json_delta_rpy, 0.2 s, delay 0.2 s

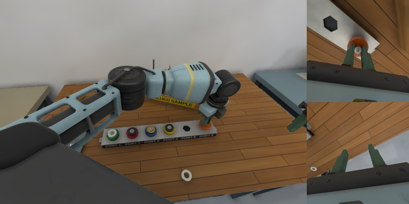R 552 -312 179, 0 -1 -100, 21 -98 1, 51. L 556 -48 64, -1 -2 -100, 83 -56 0, 17. Base. Head 24 45. Camera 161 33 518, 65 29 -71, 41 -91 0

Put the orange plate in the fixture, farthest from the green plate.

{"left": {"position": {"x": 0.3, "y": 0.5, "z": -0.2}, "rotation": {"roll": 0.1, "pitch": -0.1, "yaw": -8.2}, "grip": 0.00}}
